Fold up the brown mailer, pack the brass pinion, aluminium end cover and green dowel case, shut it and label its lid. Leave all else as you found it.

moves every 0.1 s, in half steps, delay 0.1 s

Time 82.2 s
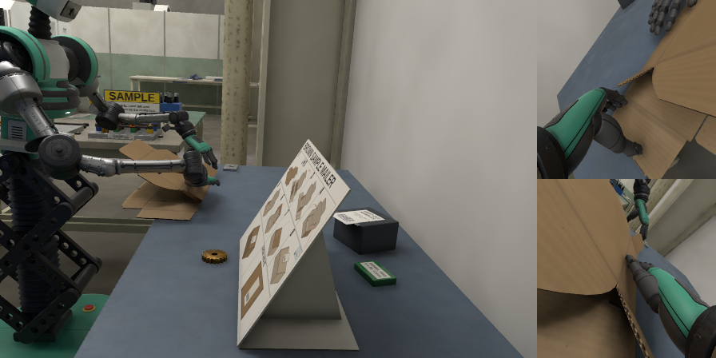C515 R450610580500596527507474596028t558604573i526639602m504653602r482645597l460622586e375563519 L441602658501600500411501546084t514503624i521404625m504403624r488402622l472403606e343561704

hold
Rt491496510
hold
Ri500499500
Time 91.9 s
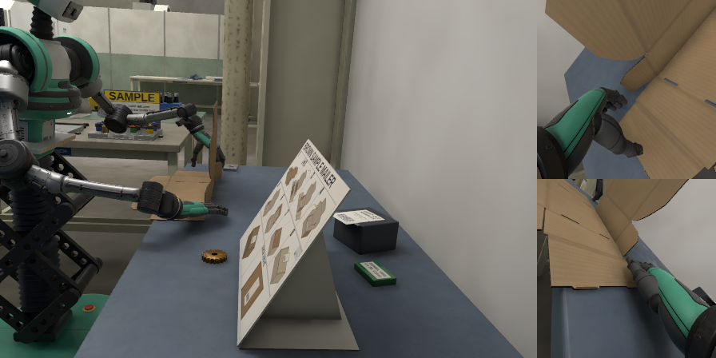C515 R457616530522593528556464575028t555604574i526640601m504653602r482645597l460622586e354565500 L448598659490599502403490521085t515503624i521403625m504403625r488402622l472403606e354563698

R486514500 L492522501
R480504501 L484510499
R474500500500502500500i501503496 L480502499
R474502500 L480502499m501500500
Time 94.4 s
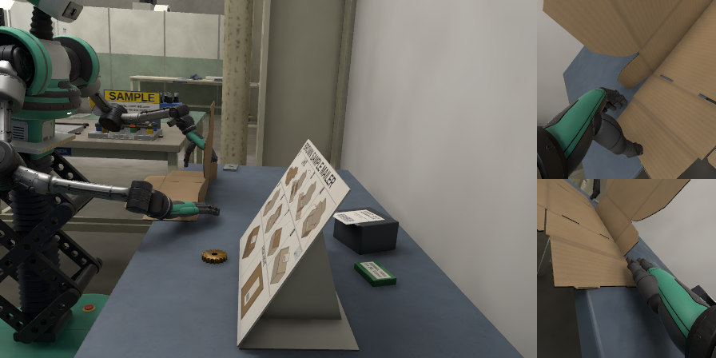C515 R453615530521594528557465574030t555604574i526643596m504653602r482645597l460622586e348564497 L440597659492600502404492527085t515503624i521403625m504404625r488402622l472403606e346562702

R540482537 L476518498495526491500
R536486540500496500500 L482524499497520493500m500499500
R536488542 L490534498499512496500
R534490540500496500500 L494538499
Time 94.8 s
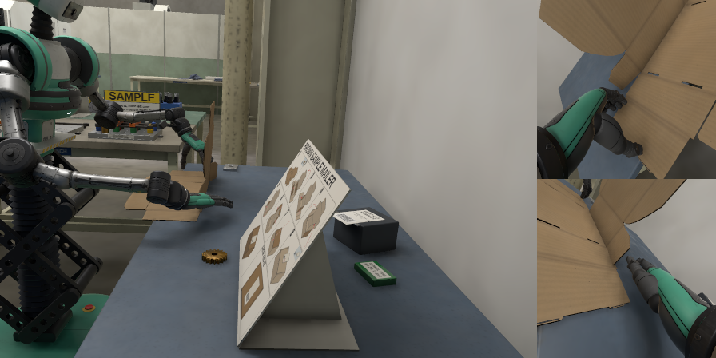C515 R461611537520594528555466576030t555604574i526643596m504653602r482645597l460622586e358564501 L436601659498600501409498542085t515503624i521403625m504403625r488402622l472403606e340560706

R522494526 L496530499
R510498512 Lm501498501
hold
Lt501500501m501497502
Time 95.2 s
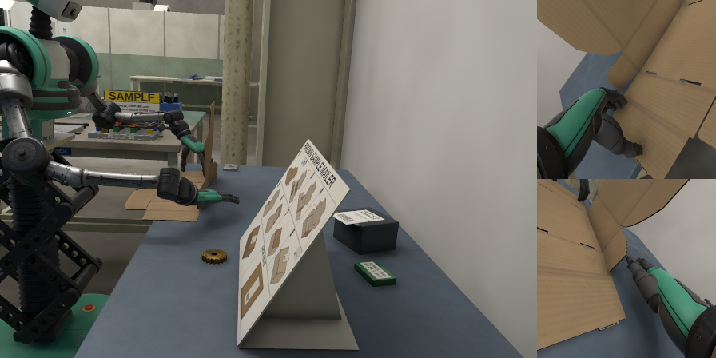C515 R464610542519594528554466577030t555604574i526643596m504653602r482645597l460622586e363563504 L437602659501600501410501543085t514504624i521403625m503405624r488402622l472403606e339560706

hold
Li500500501
Lm501496502
R504500501 Lt501500500m502495502
hold
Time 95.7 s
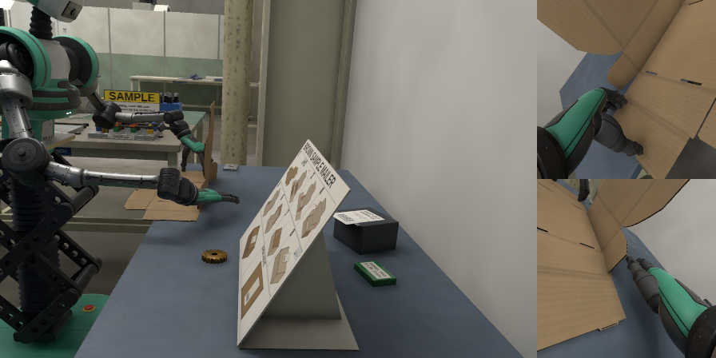C515 R464610542520594528554466577030t555604574i526643596m504653602r482645597l460622586e363564504 L437602659502600501410501543084t515503625i521403626m503405624r488402622l472403606e339560706

Lm502494503
Lt501500500
Lm501493502
hold
R490502511500502500500 Lm501493501
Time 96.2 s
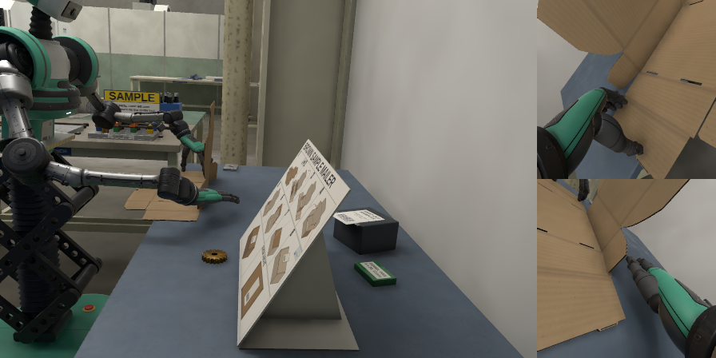C515 R464610542520594528554466577030t555604574i526643596m504653602r482645597l460622586e363564504 L436601659503600500409502542084t515503625i521403626m504405626r488402622l472403606e338560706

R463504526500506500500
R441504539500508500500 Lm501492501
R432502545500510500500
R447500540500504500500e449500477 Lm501491501
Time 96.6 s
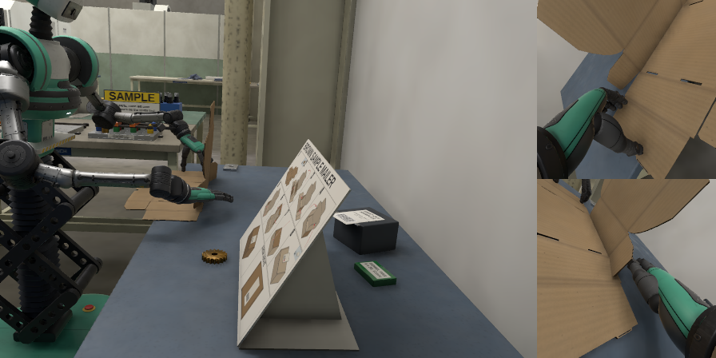C515 R457610546521594527557466575030t555604574i526643596m504653602r482645597l460622586e355565502 L437602659502600500409502542084t515503625i521403626m504405625r488402622l472403606e338560706

R475502528500490500500t499501500
R506502511500476500500 Lt501501499m501491501
R526504504500466502500t501500500
R532502503500462502500
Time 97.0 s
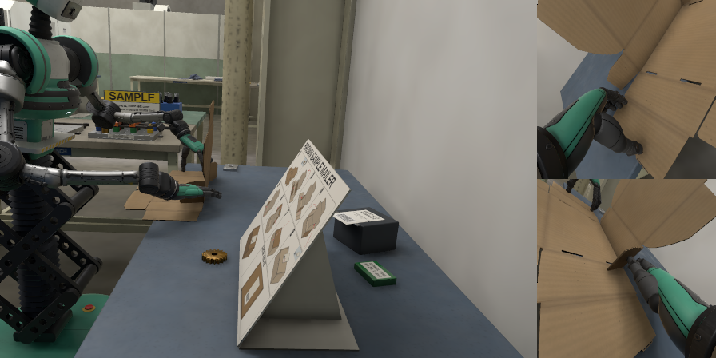C515 R451610551519594529551465579029t554605574i526643596m504653602r482645597l460622586e354565501 L436602659502600501409502542084t515503624i521403626m504404625r488402622l472403606e338560706

R534500506500460502500t502499500 Lm501490501
R533500510500462502500t501500500 Lt501501500
R533500512500462500500t502499500 Lm501490500
R530500515500462500500t501500500
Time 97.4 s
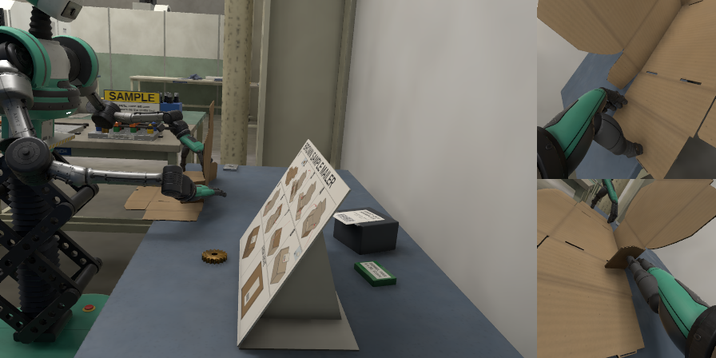C515 R456610553511594532531466589030t556604574i526643596m504653602r482645597l460622586e366563506 L436602659503600500409502542084t515503624i521403626m504404625r488402622l472403606e338560706

R528500517500462502500 Lt501502500
R525500520498462502500t502499500 Lm501489500
R520500524498464500500t501500500 Lm501489501
R510500538498472500500t499500500
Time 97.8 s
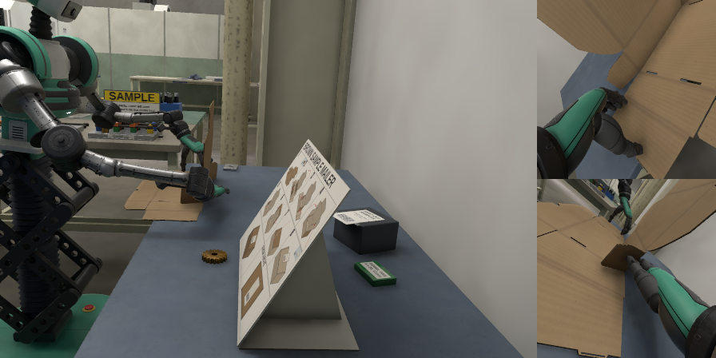C515 R461610557501594535503465594030t558603574i526643597m504653602r482645597l460622586e386553520 L436602659502600501409502542084t515503624i521403626m504404625r488402622l472403606e338560706

R503500555i501500501
R498504571498498502500t500500499i502500501 Lt501502501m501488501
R497504577t496502500
R499504565t495502500i502500500 Lt501502500
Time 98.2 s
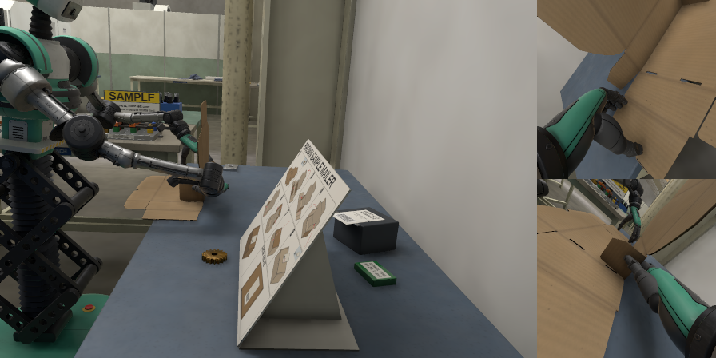C515 R461610565498594535494465594032t559602574i526644597m504653602r482645597l460622586e389552524 L436602659502600501409502542084t515503624i521403626m504404625r488402622l472403606e338560706

R502502535t496502500
Rt496501500 Lm501488500
Rt496501500
R503504482500504500500i503501499
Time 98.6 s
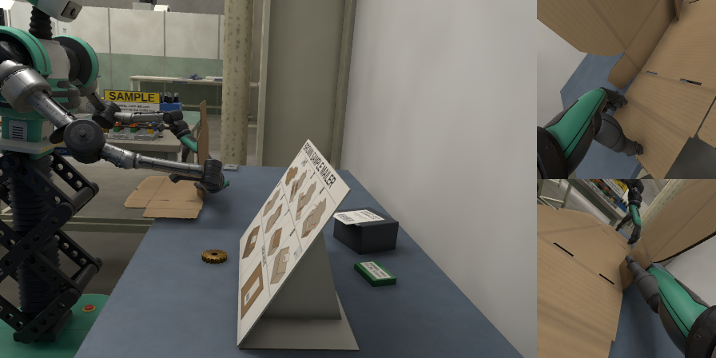C515 R460610574498594535494465594030t557603574i526644597m504653602r482645597l460622586e388554527 L436602659502600501409502542085t515503625i521403626m504403625r488402622l472403606e338560706

R505504448t499500500i503500499
R504502416498504500500i502501498 Lm500488500
R504502403500506500500i502500499 Lt501503499
R498502404500512502500t497502500i501501497
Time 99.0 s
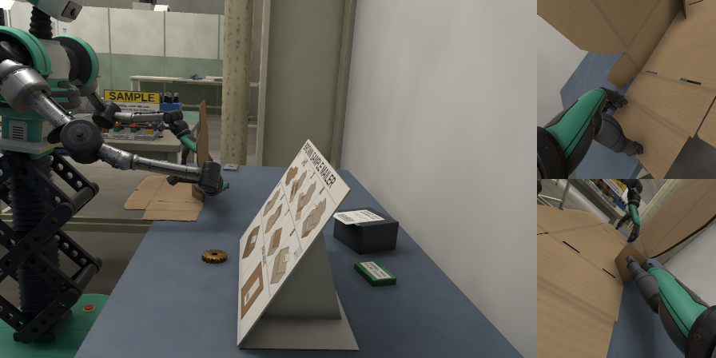C515 R461610565499594534496466594030t556603574i527642599m504653602r482645597l460622586e387553523 L436602659502600501409502542085t515503625i521403626m504403625r488402622l472403606e338560706

R493502406500520502500t498501500i501502496e461508441
R490502425500520500500t500501500i500503495e459512442
R494504461500512500500i499503496e475508467 L498526500501500508500
hold
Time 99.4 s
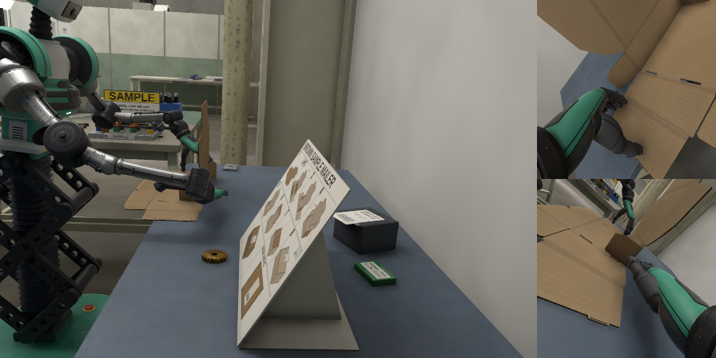C515 R459610546503594535508465593028t554605574i528642599m504653602r482645597l460622586e380554512 L436602659502600500410502543086t515504624i521403626m504403625r488402622l472403606e338560706

hold
hold
Lm500489501
R504504499
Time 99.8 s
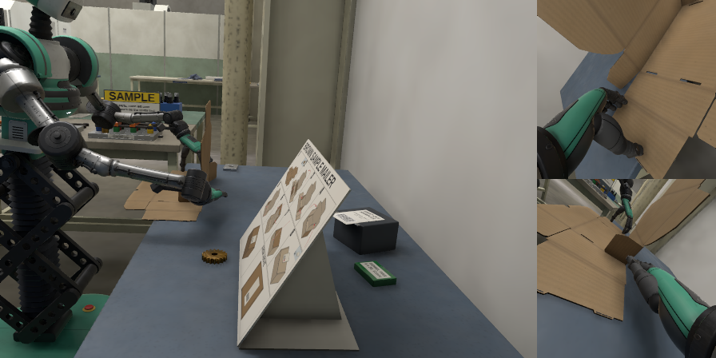C515 R459610546503594534508466594028t555604574i527642599m504653602r482645597l460622586e380554512 L436602659502600500409502542086t515504624i521403626m504403625r488402622l472403606e338560706

Lt501501501
R506504501 Lt501500501
hold
hold
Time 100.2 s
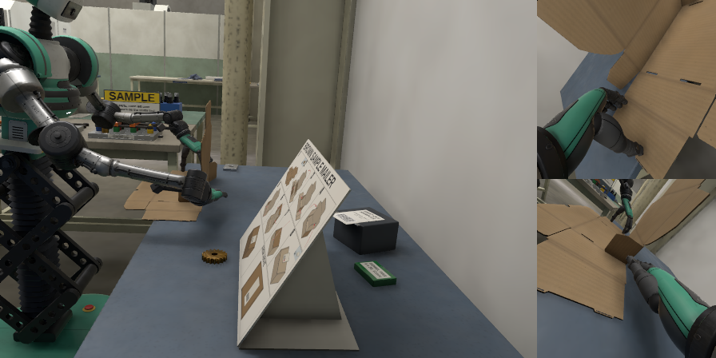C515 R459610545503594534508466594028t555604574i527642599m504653602r482645597l460622586e381554512 L436602659502600500410502542086t515504625i521403626m504403625r488402622l472403606e338560706

hold
R476496486496510501500 L496506497501502508500
R448486471493522503500 L496484497
R426480459491528503500 L493470493501508506500
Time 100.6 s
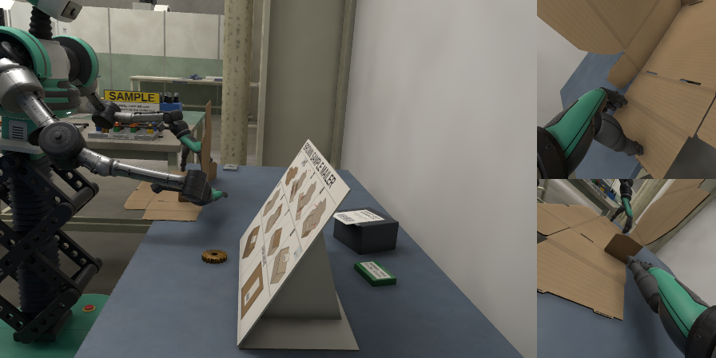C515 R459610545504594533510466594028t555604574i527642599m504653602r482645597l460622586e378555510 L436601659502600500410501543087t516504625i521403626m504401626r488402622l472403606e338560707

R414472455491532503500 L484466487500518502500t499499500m500503500
R402472455491532503500 L471480479500526500500t499498500m500501499r500498500l500497499
R394478466493528503500 L470490471500528500500t499502499i500498499m500501499
R392490478498520502500 L478494460500528500500m500504499r500498500
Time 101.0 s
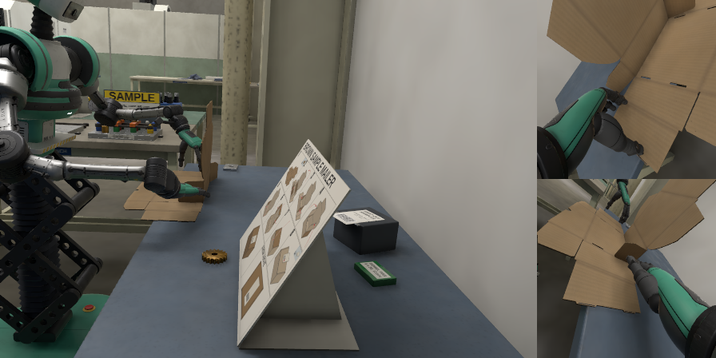C515 R440604534509597524533474591028t555604574i527642599m504653602r482645597l460622586e346556488 L432596655500600500416500554089t515503625i521403626m504394626r488402622l472402606e339557709

R388502490502512500500 L493498444498526500500t500503500i500498500
R388510493504506499500 L503502432498524502500t500501500m500505500
R385512497504504499500 L509502424500524502500m500503500
R385514497504504499500 L509502424500524500500
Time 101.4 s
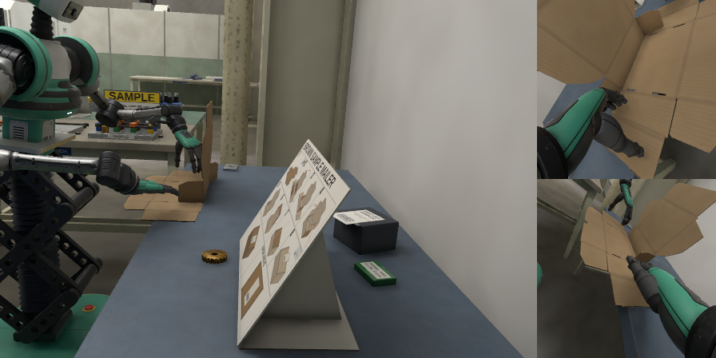C515 R421604532512596524540473588028t555604574i527642599m504653602r482645597l460622586e328550482 L431596646500600500426500567092t515506624i521400625m504399625r487400622l472401605e342559707

R383514497506504499500 L509502424500524500500
R385514499506504501500 L507502424500522500500
R391516506504502501500 L509500424500522500500
R403522522504502499500 L509502424498522500500
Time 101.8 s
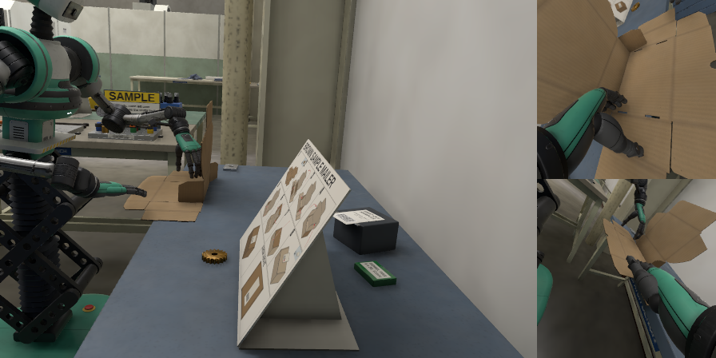C515 R395606532514595527543470585028t555604574i527642599m504653602r482645597l460622586e299546489 L432596629500600500439499579090t515506624i521401626m504400625r487400622l472401605e354563696

R422532554506502499500e434492542 L509502424498522500500
R440538581506500499500e458500534 L508504426500522500500
R450542595507498497500e471506530 L508504428500522498500
R454542596507500497500 L508508439500518500500
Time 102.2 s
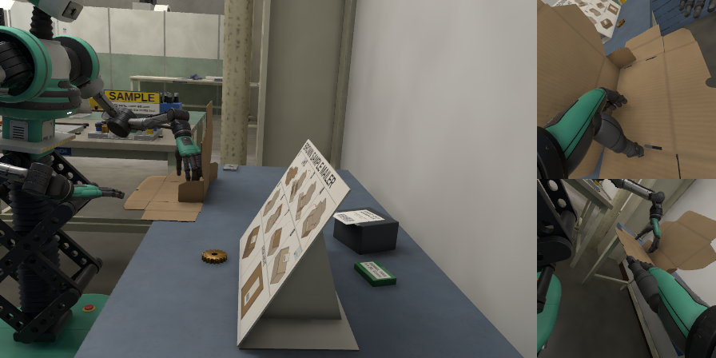C515 R380612543516594530543466584028t555604574i527642599m504653602r482645597l460622586e289546496 L434597614500600500452499588090t515506624i521401626m504400625r487400622l472401605e362565687

R458542596507500497500 L504520464498510500500
R468546596 L500532488
R484552597 L498538502
R496550586 L500532502500500500500
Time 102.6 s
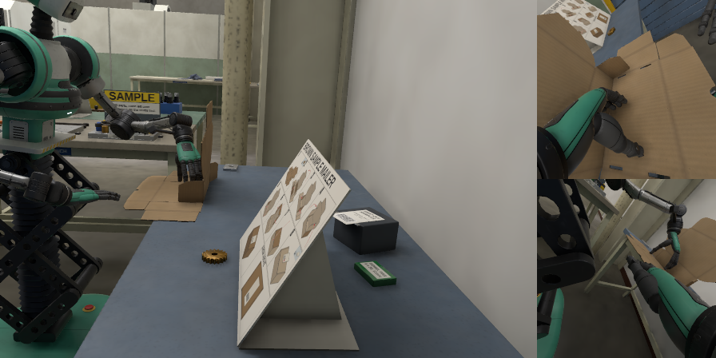C515 R373621563517593533543463583028t555604574i527642599m504653602r482645597l460622586e287551503 L435601608500600500458500591090t515506624i521401626m504401625r487400622l472401605e364566683

R503532553 L497526504
L497526504m500499502
L497526504504500503500m500499502
hold
